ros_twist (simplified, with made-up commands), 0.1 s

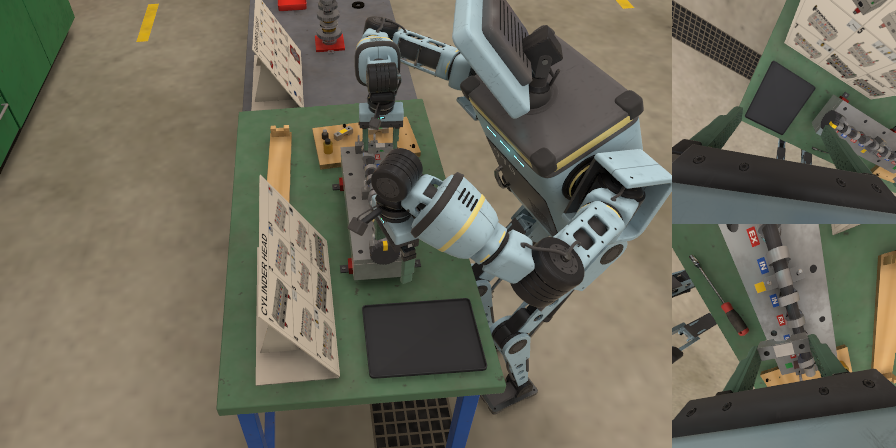R 372 -247 217, -1 -1 -100, 93 -36 0, 65. L 550 212 339, 0 0 -100, 0 -100 0, 110. Base. Camera 895 898 1229, -22 -66 -72, -93 36 -4

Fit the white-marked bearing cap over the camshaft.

right_twist: {linear: {x: 0.103, y: 0.254, z: -0.001}, angular: {x: 0.00, y: -0.01, z: 0.13}}
right_gripper: {position: 0.056}
left_twist: {linear: {x: 0.000, y: 0.000, z: 0.000}, angular: {x: 0.00, y: 0.00, z: 0.00}}
left_gripper: {position: 0.110}
cmd_vel: {linear: {x: 0.000, y: 0.000}, angular: {z: 0.00}}
